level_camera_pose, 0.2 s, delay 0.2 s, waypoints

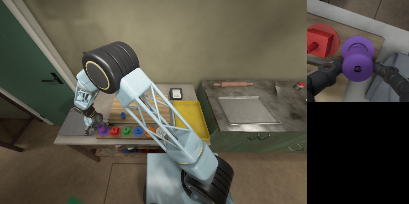R -405 809 399, 0 100 0, -97 0 -25, 49, tips 0 -37 175, 30 95 176, 0 35 178, -30 95 176. Base. Camera 924, 0 78 62, 100 0 0
R399702350500600500403500475049t500500500i500500500m500500500r500500500 B500500500

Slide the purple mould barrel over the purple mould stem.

R399710350500600500403500475034t500512497i500501500m500483496
